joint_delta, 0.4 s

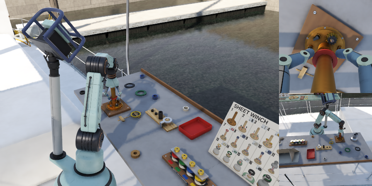R joints -32 13 94 -6 64 57, 403 248 96, -1 1 -100, 92 -38 -1, 50, tips 0 -34 147, 27 16 147, -28 17 147. Torso joints 140. Base. Camera -633 -838 941, 67 56 -49, 61 -79 -5

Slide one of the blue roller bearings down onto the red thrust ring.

R500500500500500500511t500495500i505503500m496502500 B500500500
